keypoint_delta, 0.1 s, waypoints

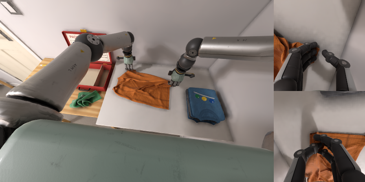R 256 567 403, 2 99 12, -11 12 -99, 0, tips 0 -1 142, 23 -6 142, 0 14 149, -23 -4 143. L -61 630 620, 4 99 13, 11 -14 98, 13, tips 0 16 145, 23 -14 146, 0 -15 147, -23 -14 146. Base. Camera 652, 0 86 51, 100 0 0

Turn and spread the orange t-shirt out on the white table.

R490515511501500502499500494t500496501i500512505m500491497r500510503 L501480500498499504498501496t500500500i500500501m500499500r500501500 B500500500
